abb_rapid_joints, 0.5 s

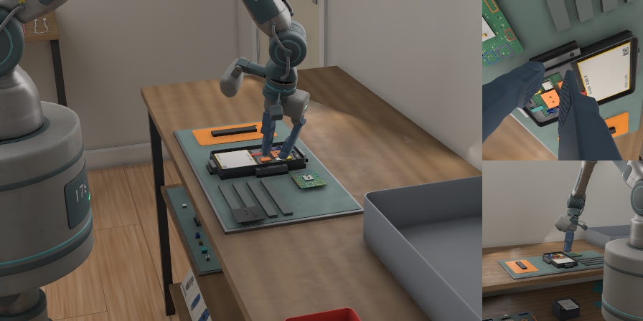R joints -19 50 100 22 38 -69, 517 231 64, -17 18 -97, -92 31 22, 23. Torso joints 232. Base. Camera 574 -1356 706, -7 92 -39, 100 6 -4
MoveAbsJ [-19.5,49.7,100.2,21.7,37.7,-69.3], vmax, fine, tool0;
g_MoveTo 23.2;
Set_torso [232.0];
Set_base [0.0,0.0,0.0];

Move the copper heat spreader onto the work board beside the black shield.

MoveAbsJ [-23.6,55.3,88.2,17.6,50.3,-92.6], vmax, fine, tool0;
Set_base [0.0,0.1,0.0];
